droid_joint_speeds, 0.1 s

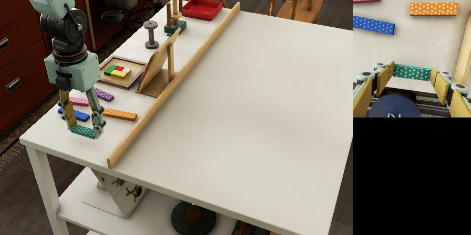R joints 12 42 120 0 17 -7, 673 -136 864, 1 0 -100, -9 -100 0, 82. Torso joints 160. Base. Camera -192 -751 1716, 73 27 -63, 33 -94 -2

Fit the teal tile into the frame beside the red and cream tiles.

[-0.13, 0.10, -0.49, 0.00, 0.38, 0.13, 0.56, -0.001, 0.000, 0.000, 0.00]
